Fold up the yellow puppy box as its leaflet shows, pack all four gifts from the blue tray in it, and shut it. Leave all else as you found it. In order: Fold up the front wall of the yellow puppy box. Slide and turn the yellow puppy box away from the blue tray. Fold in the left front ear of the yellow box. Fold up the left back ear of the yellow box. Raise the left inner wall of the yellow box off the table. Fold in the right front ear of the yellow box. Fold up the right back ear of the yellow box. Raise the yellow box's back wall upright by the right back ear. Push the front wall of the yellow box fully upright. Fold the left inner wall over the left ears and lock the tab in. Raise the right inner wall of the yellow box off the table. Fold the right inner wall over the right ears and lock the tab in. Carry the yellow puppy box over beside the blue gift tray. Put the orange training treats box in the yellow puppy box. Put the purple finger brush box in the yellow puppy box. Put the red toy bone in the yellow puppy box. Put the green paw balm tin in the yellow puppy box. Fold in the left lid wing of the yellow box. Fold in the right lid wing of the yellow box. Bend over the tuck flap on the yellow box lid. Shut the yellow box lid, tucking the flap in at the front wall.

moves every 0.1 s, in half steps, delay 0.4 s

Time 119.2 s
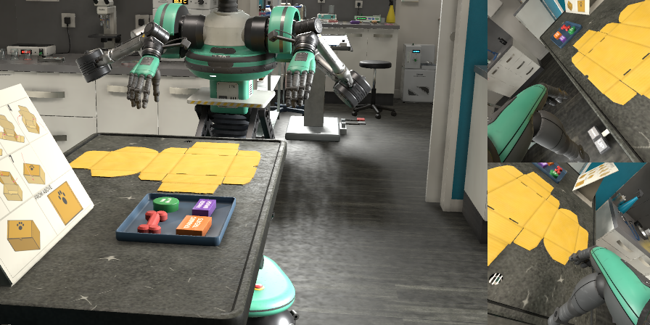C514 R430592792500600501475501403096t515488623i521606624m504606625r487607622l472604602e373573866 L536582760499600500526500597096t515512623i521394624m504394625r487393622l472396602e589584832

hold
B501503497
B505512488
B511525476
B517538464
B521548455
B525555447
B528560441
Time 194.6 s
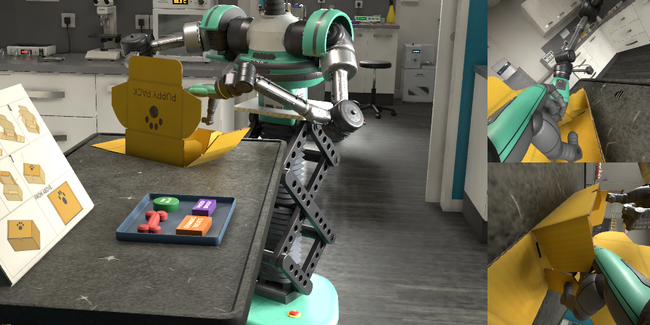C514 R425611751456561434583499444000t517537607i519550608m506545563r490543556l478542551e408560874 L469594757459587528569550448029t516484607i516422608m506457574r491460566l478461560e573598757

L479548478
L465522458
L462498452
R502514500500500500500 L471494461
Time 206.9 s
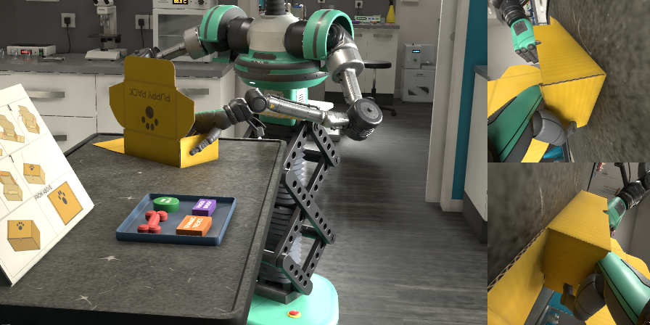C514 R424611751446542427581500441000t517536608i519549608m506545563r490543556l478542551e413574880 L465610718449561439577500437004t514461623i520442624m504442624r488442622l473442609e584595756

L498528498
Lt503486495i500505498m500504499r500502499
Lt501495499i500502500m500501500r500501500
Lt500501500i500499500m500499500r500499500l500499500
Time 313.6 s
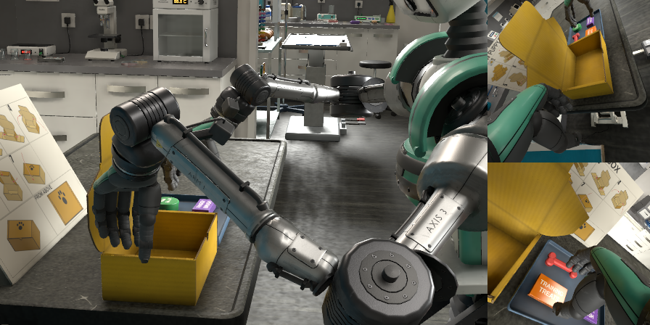C514 R476597584500600500401500516066t515506625i521587626m504587626r488588622l473586610e559561642 L465587482500600500536500407041t515481625i521425625m504425626r488424621l472422609e533577417

R502498500
hold
hold
R500532500
R498566500498502500500
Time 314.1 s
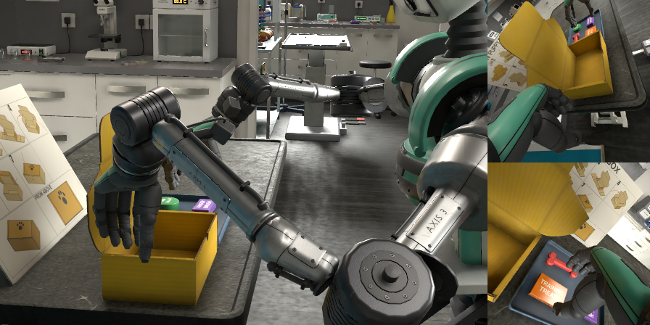C514 R476596584500600500401500516066t515506625i521587626m504587626r488588622l473586610e559561642 L465587482500600500536500407041t515481625i521425625m504425626r488424621l472422609e533577417

R498588500
R498582500500504500500 L500500500
R500566500500502500500
R500544500
R500522500
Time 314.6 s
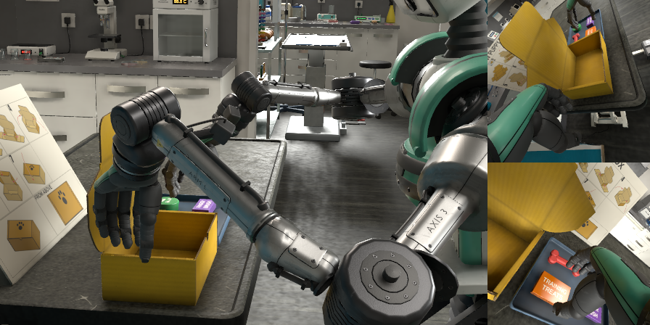C514 R476605584500600500401500517066t515506625i521587626m504587626r488588622l473586610e561564642 L465587482500600500536500407041t515481625i521425625m504425626r488424621l472422609e533577417

hold
hold
Rt500502500i500498500m500497500r500498500l499502499
Rt500504500i500496500m500495500r500496500l499500499
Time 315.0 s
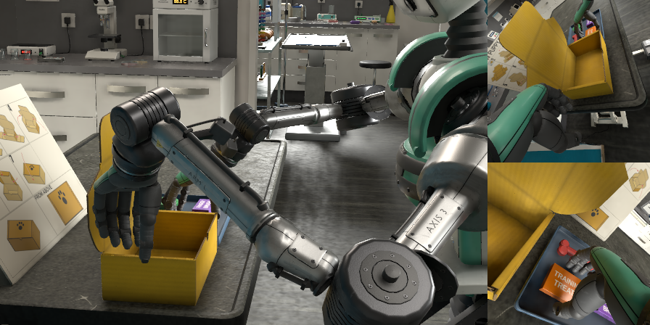C514 R476616584500600500402500518066t515506625i521587626m504587626r488588622l473586610e561567641 L465587482500600500536500407041t515481625i521425625m504425626r488424621l472422609e533577417

Rt500504500i500496500m500495500r500496500l499500499
Rt500504500i500496500m500495500r500495500l499502499
Rt500504500i500495500m500494500r500495500l499503498
Rt500504500i500495500m500494500r500495500l499503498
Rt500504500i500495500m500494500r500495500l499508498
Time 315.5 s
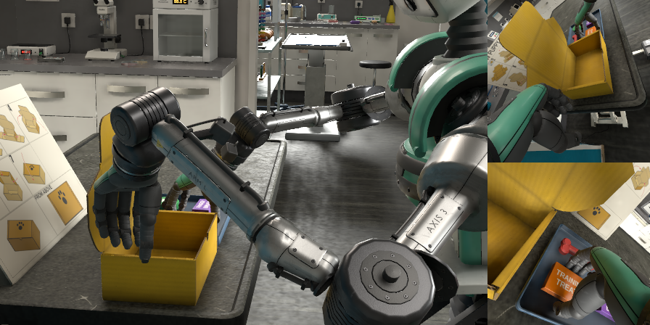C514 R476617584500600500402500518062t515508625i521585626m504584626r488586622l473584611e561567641 L465587482500600500536500407041t515481625i521425625m504425626r488424621l472422609e533577417

Rt500499500i500495500m500499500r500495500
Ri500494500r500494499
Rt500503500i500499500m500498499r500493499
Rt500510499i500498499m500496499r500495500
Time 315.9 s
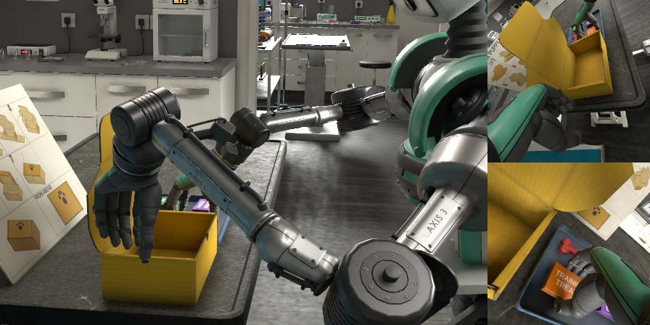C514 R476617584500600500402500518050t515512625i521578626m504577626r488579622l473583611e561567641 L465587482500600500536500407041t515481625i521425625m504425626r488424621l472422609e533577417

Rt501517498i500496499m500495499r500499500
R502498500t500518498i500494499
R502486500i499492499m500495499r500498499
R502468500
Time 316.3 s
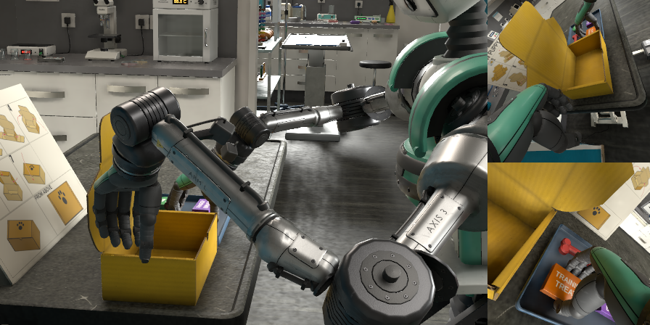C514 R476617584500600500402500518050t515510625i521575626m504575625r488573622l472590609e561567641 L465587482500600500536500407041t515481625i521425625m504425626r488424621l472422609e533577417

R501436494e490476503
R504412481i500492499r500498500e480472500
R505406459500494500500
R504422433500488500500
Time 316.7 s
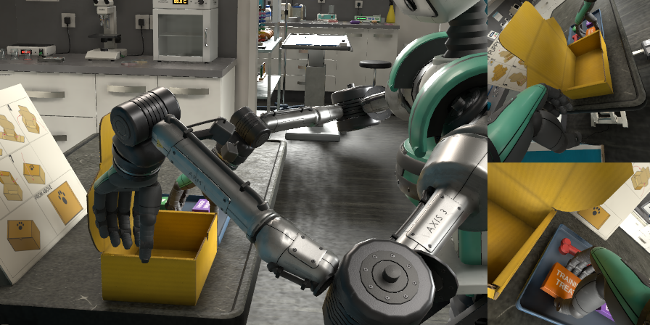C514 R476616584500600500402500518046t516514624i521575625m504575626r487575622l472590609e561567641 L465587482500600500536500407041t515481625i521425625m504425626r488424621l472422609e533577417

R494450414500488500500
R485476403
R478492396
R475498394e419508425
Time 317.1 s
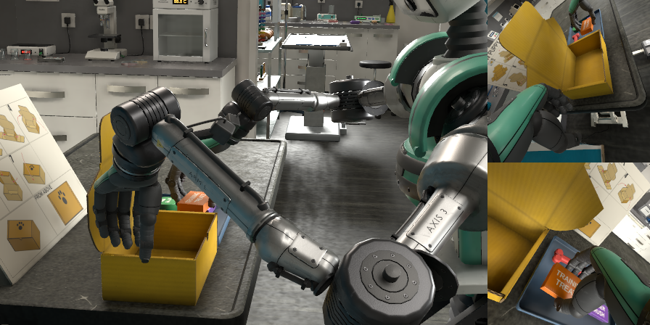C514 R477602580500600499401500517046t516513625i521575625m503575625r487574622l472590609e558563641 L466587482500600500536500407041t515481625i521425625m504425626r488424621l472422609e533577417

R473498394t498515498
R476500402500500500500
R486498435
R495498474
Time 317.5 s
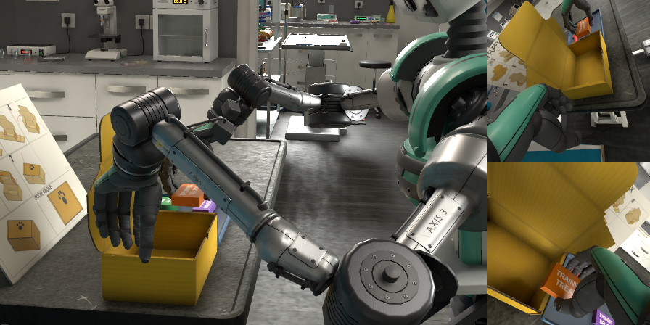C514 R474595559500600500401500512046t516513625i521575626m503575625r487574622l472590609e540565627 L465587482500600500536500407041t515481625i521425625m504425626r488424621l472422609e533577417

hold
hold
hold
hold
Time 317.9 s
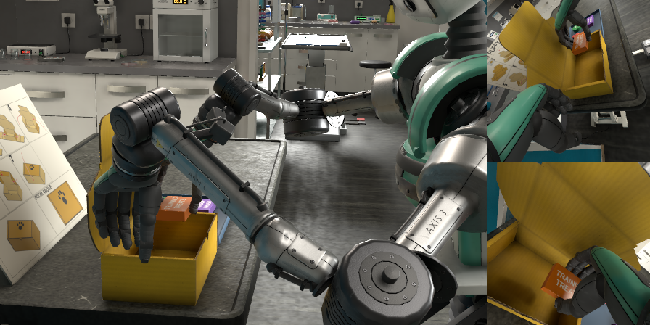C514 R470595543500600500401500512046t515513624i521575626m503575625r487575622l472590609e531566616 L465587481500600500535500407041t515481625i521425625m504425626r488424621l472422609e533577417

R496538496
R492576497
R494600499
R496592500e516530502
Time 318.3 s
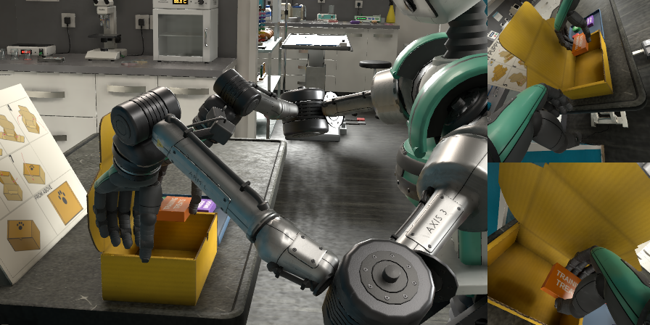C514 R470595543500600500401500512046t515513624i521575626m503575625r487575622l472590609e531566616 L465587482500600500536500407041t515481625i521425625m504425626r488424621l472422609e533577417

R498572500
R500546500t500511499i500494499m501496499
R500520500t500504500i500498500m500498500r500499500
R502506500t500499500i500501500m500501500r500501500
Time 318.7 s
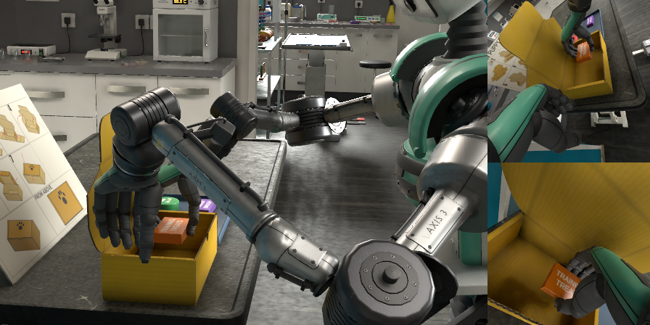C514 R469609543500600500401500512046t515513624i521575626m503575625r487575622l472590609e534573616 L465587482500600500536500407041t515481625i521425625m504425626r488424621l472422609e533577417

Rt500499500i500502500m500502500r500502500l500501499
Rt500499500i500502500m500502500r500502500l500502499
Rt500498500i500502500m500502500r500503500l500504499
Rt500495500i500507500m500507500r500507500l499507497
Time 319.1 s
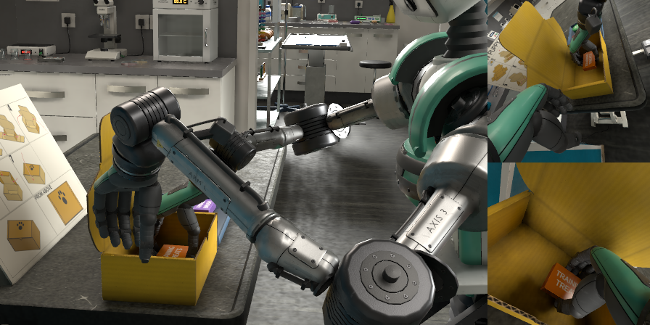C514 R469617543500600500401500512048t515512625i521575626m504575626r487575622l472590609e535574616 L465587481500600500536500407041t515481625i521425625m504425626r488424621l472422609e533577417

Rt500494500i500509500m500509500r500510500l499508497
Rt500497500l500504499
Rt500500499i500503500l501500500
R500494500t500501500l501497501
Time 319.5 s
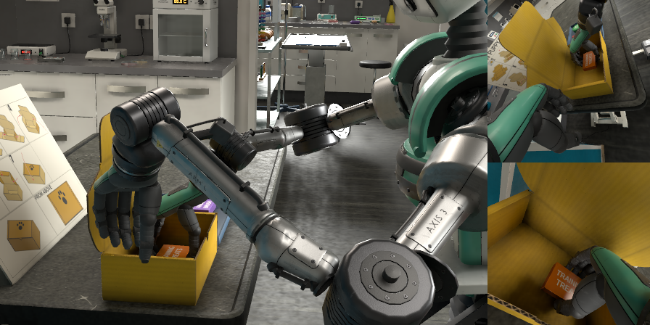C514 R469618543500600500401500512053t515510625i521578626m504578626r487578622l472592608e535574616 L465587482500600500536500407041t515481625i521425625m504425626r488424621l472422609e533577417

R500470500l500498501
R500440500l500498501
R502412500l500498501
R506402503t500502500i500498500m500497500r500498500l500497501e484458504
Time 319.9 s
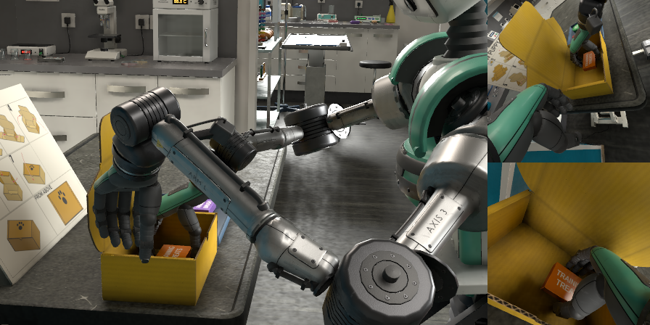C514 R469618543500600500401500512064t515507624i521586626m504586626r487587622l473595607e535574616 L465587482500600500536500407041t515481625i521425625m504425626r488424621l472422609e533577417

R518412530t500504500i500496500m500495500r500496500l500492501
R525438561m500495500r500496500l500495501
R529470589t500504500i500496500m500496500r500495500l500496500
R526490600t500504500i500496500l500497500
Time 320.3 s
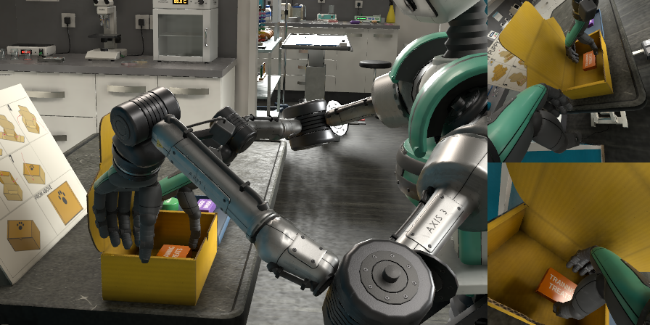C514 R469605543500600499401500512064t515507625i521586626m504586626r487587622l473591608e532569616 L465587482500600500536500407041t515481625i521425625m504425626r488424621l472422609e533577417

R524500604t500501500i500500499
R522502602t500505499i500498499m500498499
R518504603t500501500i500499500m500499500e582476563
R512504603t500503500i500497501m500499500e581470555
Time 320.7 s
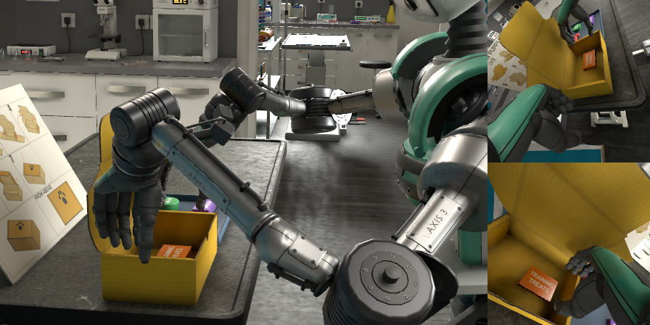C514 R473594555500600499401500512054t515511625i521582626m504580626r487581622l473584610e541565628 L465587481500600500536500407041t515481625i521425625m504425626r488424621l472422609e533577417

R508504606502502500500t500499500i500500501m500501500
R508506604
R508506604500502500500
R506506604500502500500
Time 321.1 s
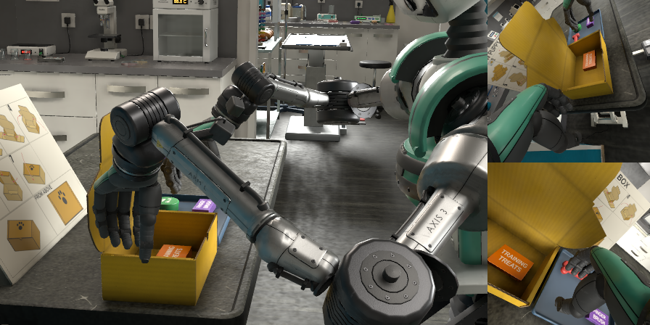C514 R477595573500600499401500512049t515515624i521580625m504579625r487580622l473582610e553563638 L465587482500600500536500407041t515481625i521425625m504425626r488424621l472422609e533577417

R506506606500504500500
R506506598
R506502564
R501500526
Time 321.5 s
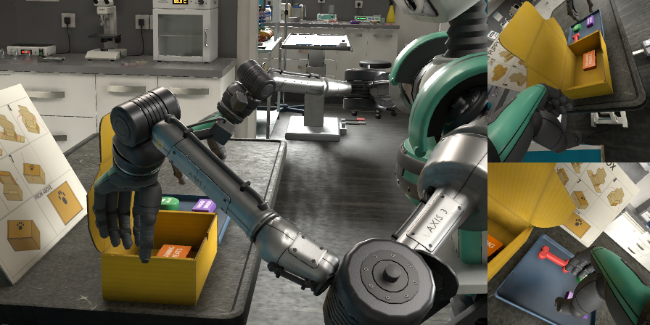C514 R479596597500600499401500513050t515514624i521579626m504580625r487580622l473582610e572556648 L465587482500600500536500407041t515481625i521425625m504425626r488424621l472422609e533577417

hold
hold
hold
R500530502500504500500
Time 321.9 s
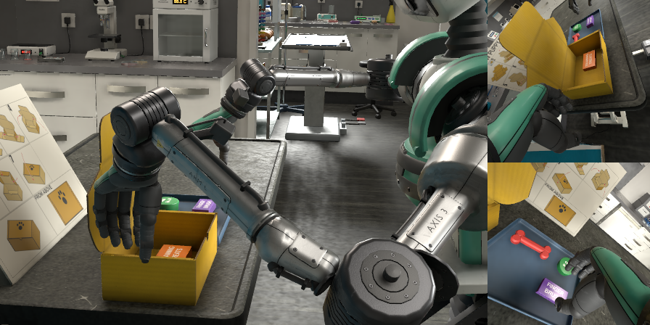C514 R480597613500600499401500514050t515514624i521579626m504580625r487580622l473582610e580552650 L466587482500600500536500407041t515481625i521425625m504425626r488424621l472422609e533577417

R500562504500508500500
R500584504
R500580502500504500500
R500564500
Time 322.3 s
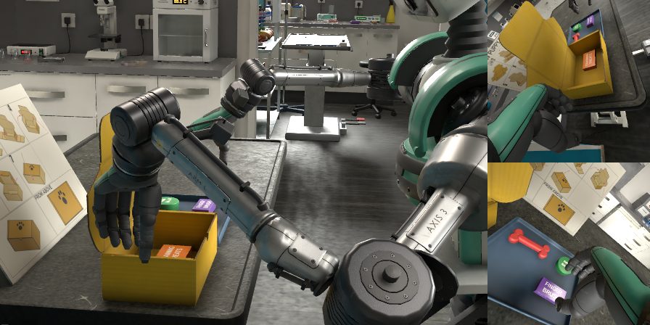C514 R480597613500600500401500515050t515514624i521579626m504580625r487580622l473582610e580552649 L465587481500600500536500407041t515481625i521425625m504425626r488424621l472422609e533577417

R500544500
R500522500
R500508500
hold
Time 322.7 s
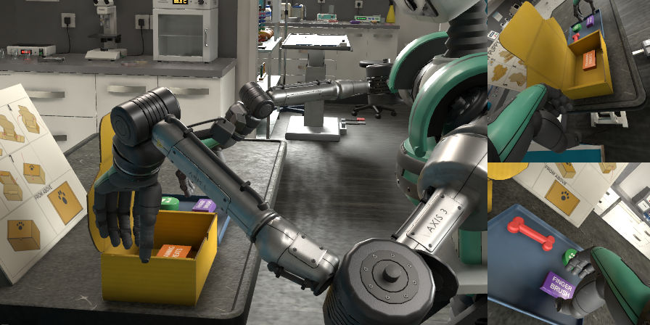C514 R480613614500600499402500518050t515514624i521579626m504580625r487580622l473582610e580556649 L465587482500600500536500407041t515481625i521425625m504425626r488424621l472422609e533577417

Rt500503500i500497499m500497500r500497500l500499500
Rt500505500i500494499m500495500r500495500l500497500
Rt500505500m500495500r500495500l500497500
Rt500504500i500496500m500495500r500494499l500497500
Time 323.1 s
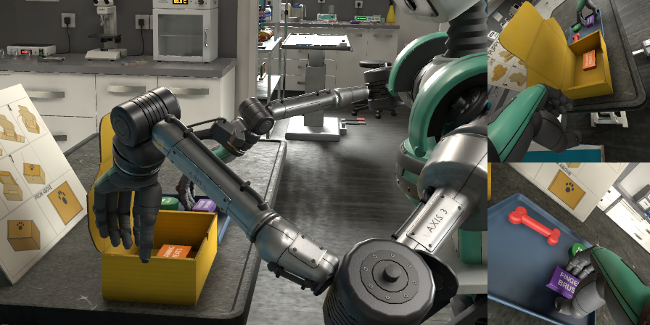C514 R480617614500600500402500519050t515514624i521579626m504580625r487580622l473582610e579557649 L465587482500600500536500407041t515481625i521425625m504425626r488424621l472422609e533577417

Rt500504500i500496500m500495500r500494499l500497500
Ri500496500m500495500r500495500l500497500
Rt500504500i500496500m500495500r500495500l500497500
Rt500499500i500496500m500495500r500495500l500496500
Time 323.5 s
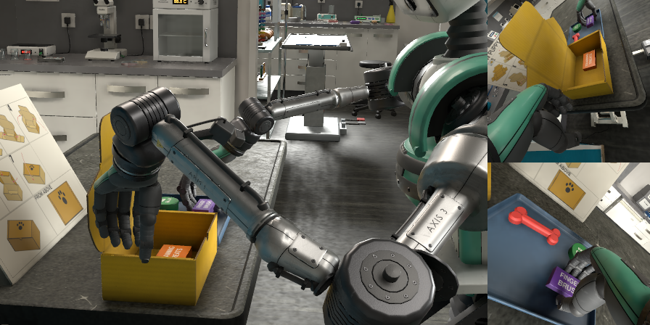C514 R480617614500600500402500519039t515519624i521573625m504574625r487574622l473579610e579557649 L465587482500600500536500407041t515481625i521425625m504425626r488424621l472422609e533577417

Rt499500500i500501500m500499500r500495500l500496500
Rt500507499i500499500r501500500l500492500
Rt501514497i500496499m500499499r500499500
Rt501516497i500494499m500497499r500497499
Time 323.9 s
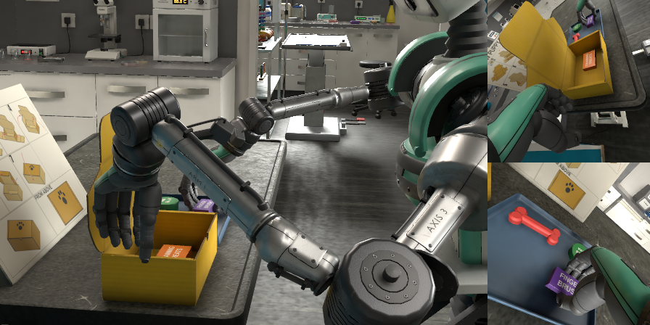C514 R480617614500600500402500519033t515520625i521569625m504569626r487568622l473575609e579557649 L465587482500600500536500407041t515481625i521425625m504425626r488424621l472422609e533577417

R500498500t500513497i500493498m501495498
R500486500t500513497i500492498m501494498r501496499l500498500
R502468498
R503434492
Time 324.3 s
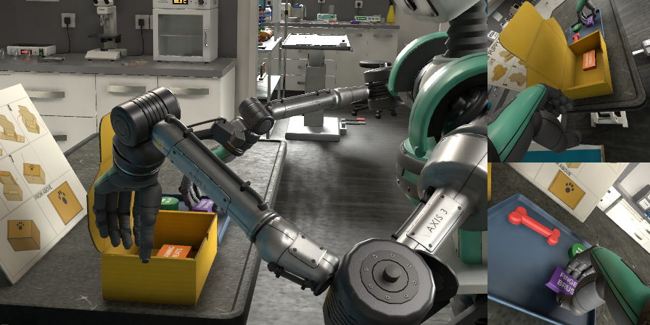C514 R480617614500600500402500519031t516523624i521570625m504569625r487568622l473567610e579557649 L465587482500600500536500407041t515481625i521425625m504425626r488424621l472422609e533577417

R504410479t499514497m500496499
R500422446500498500500e473494497
R496454412500496500500e448512488
R491476390500494500500e429526480
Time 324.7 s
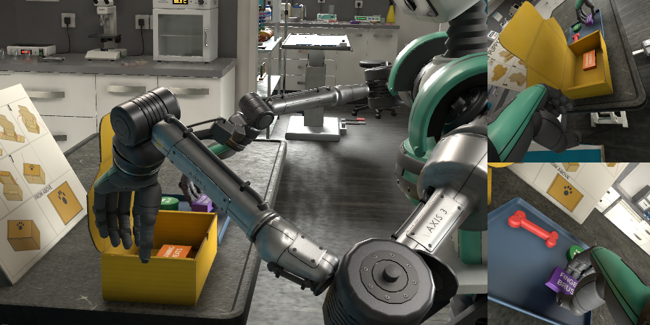C514 R480611613500600499402500519031t516523624i521569625m504568625r488567622l473565610e580555649 L465587482500600500536500407041t515481625i521425625m504425626r488424621l472422609e533577417

R489478387500494500500
R489480387500494498500
R489476387500494500500
R489482387500494500500
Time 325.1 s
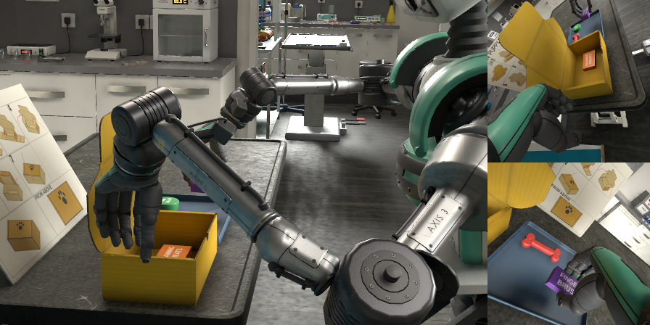C514 R479599598500600499401500517031t516523624i521569625m504568625r488567622l473565610e572557647 L466587482500600500536500407041t515481625i521425625m504425626r488424621l472422609e533577417

R485488387
R483494387e411516432
R479498388e417510425
R479500388e422508419
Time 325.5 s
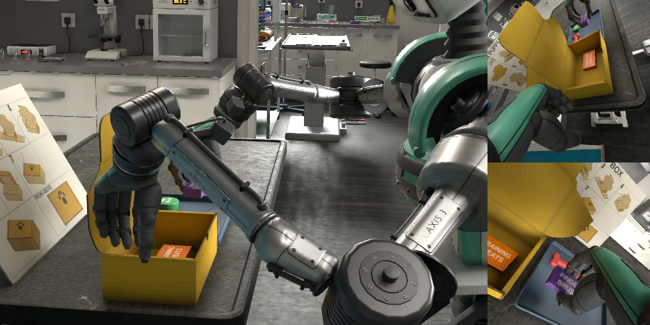C514 R477595576500600500401500513031t516523624i521569625m504568625r488567622l473565610e554563639 L465587482500600500536500407041t515481625i521425625m504425626r488424621l472422609e533577417

R478500386e427508414
R480500386e433504409
R478498386498500500500e443500406
R479498388e450496403
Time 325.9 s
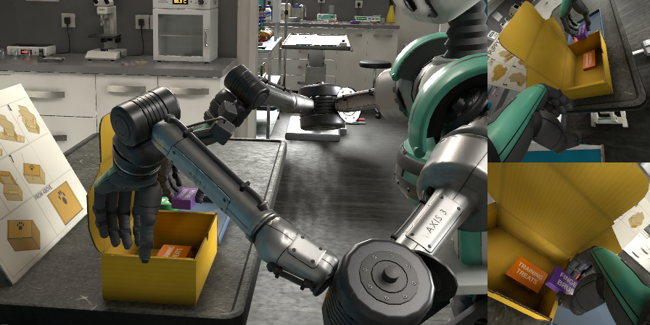C514 R473595553500600500401500512031t516523624i521569625m504568625r488567622l473565610e537565624 L465587482500600500536500407041t515481625i521425625m504425626r488424621l472422609e533577417

R482498395
R490500431
hold
hold
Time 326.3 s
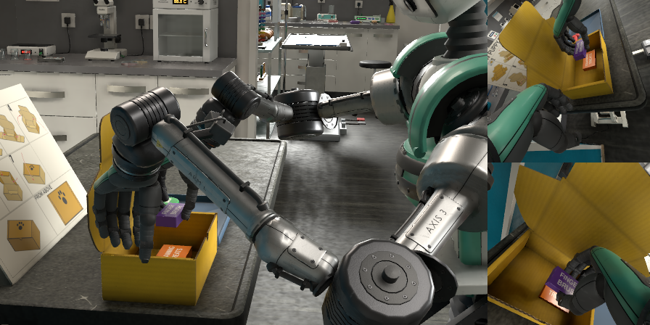C514 R468594530500600500401500512031t516523624i521569625m504568625r488567622l473565610e525566605 L465587482500600500536500407041t515481625i521425625m504425626r488424621l472422609e533577417

R500500504
Rt498514497
R500520498
R497556494
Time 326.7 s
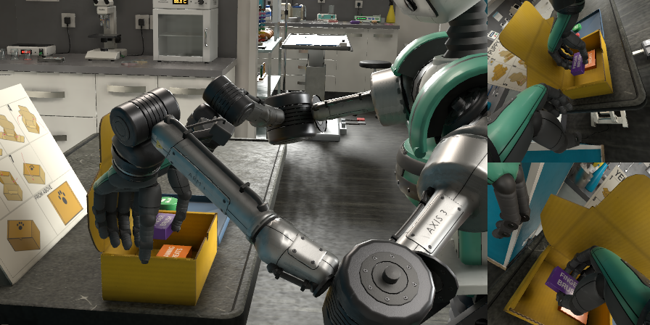C514 R467595521500600500401500512031t516523624i521569625m504568625r488567622l473565610e522565597 L465587481500600500535500407041t515481625i521425625m504425626r488424621l472422609e533577417

R495588495
R496598498
R498584500e512530503
R500560500500500500500e508518503
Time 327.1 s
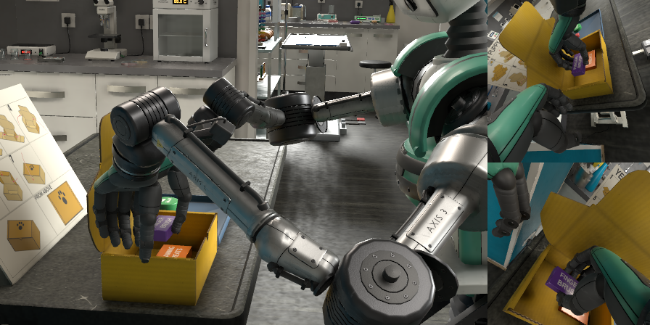C514 R467597521500600499401500512031t516522624i521569625m504568625r488567622l473565610e522566597 L465587481500600500536500407041t515481625i521425625m504425626r488424621l472422609e533577417

R500532500t499507499i500497500m500498500r500498500
Rt501500500i500499500m500499500r500499500
Rt500499500i500501500m500501500r500501500l500501500
Rt500499500i500502500m500502500r500502500l500502500
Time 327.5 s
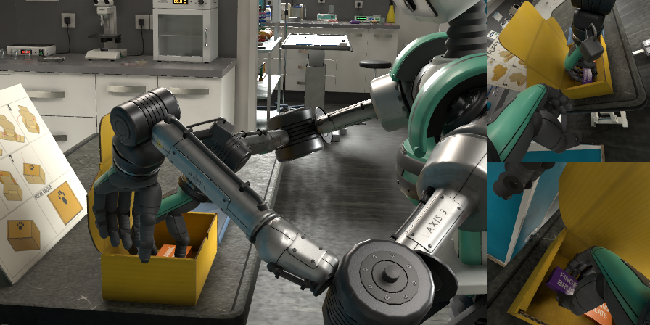C514 R466616521500600500401500512031t516522624i521569625m504568625r488567622l473565610e525574597 L465587482500600500536500407041t515481625i521425625m504425626r488424621l472422609e533577417

Rt500499500i500503500m500503500r500503500l500503500
Rt500498500i500503500m500503500r500503500l500504500
Rt499494500i500506500m500508500r500510500l500511500
Rt499495500i500506500l500513500
hold
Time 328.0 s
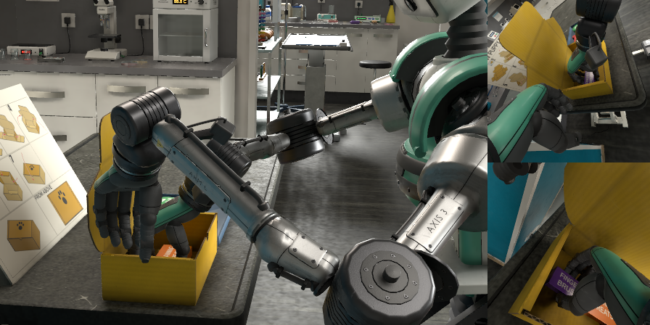C514 R466618521500600500401500512035t516520624i521571625m504570625r488569622l473567610e525574597 L465587482500600500536500407041t515481625i521425625m504425626r488424621l472422609e533577417

hold
hold
hold
R502484500t500501500
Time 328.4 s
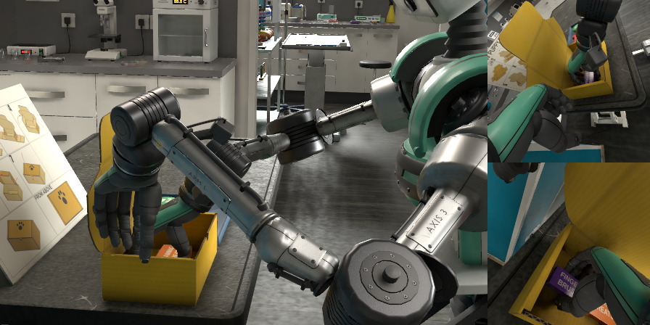C514 R466618521500600500401500512047t515515624i521577625m504578625r487578622l473579610e525574597 L465587481500600500536500407041t515481625i521425625m504425626r488424621l472422609e533577417

R502456500
R502424500
R504402500
R512406519t500505500i500495500m500495500r500494500l500496500e490460515
R522424552l500491500
